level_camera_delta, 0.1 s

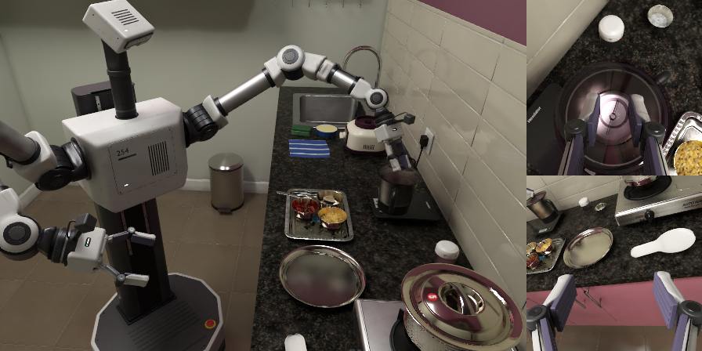R -221 516 562, 91 38 17, 5 31 -95, 75. L 429 577 1054, 31 76 -57, -88 0 -47, 28. Camera 801, 0 50 86, 100 0 0

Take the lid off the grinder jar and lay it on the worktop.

R531515520494481497498 L458499460500519501472
